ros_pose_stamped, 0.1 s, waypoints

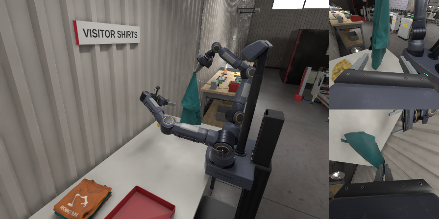R 409 -228 637, 57 6 -82, 65 58 49, 5. L 531 -56 402, -56 -77 -31, -81 59 0, 90. Base. Camera -26 1124 889, 42 -82 -39, -88 -47 4
right_pose: {position: {x: 0.4094, y: -0.2276, z: 0.6368}, orientation: {x: 0.428, y: 0.853, z: 0.161, w: 0.251}}
right_gripper: {position: 0.0046}
left_pose: {position: {x: 0.5315, y: -0.0556, z: 0.4023}, orientation: {x: 0.366, y: -0.721, z: 0.267, w: 0.525}}
left_gripper: {position: 0.0903}
base: {forward: 0.0000, left: 0.0000, turn_left: 0.000}

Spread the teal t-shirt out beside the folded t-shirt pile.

right_pose: {position: {x: 0.4090, y: -0.2286, z: 0.6364}, orientation: {x: 0.430, y: 0.852, z: 0.164, w: 0.250}}
right_gripper: {position: 0.0062}
left_pose: {position: {x: 0.5274, y: -0.0691, z: 0.3973}, orientation: {x: 0.369, y: -0.720, z: 0.268, w: 0.524}}
left_gripper: {position: 0.0852}
base: {forward: 0.0001, left: -0.0004, turn_left: 0.000}
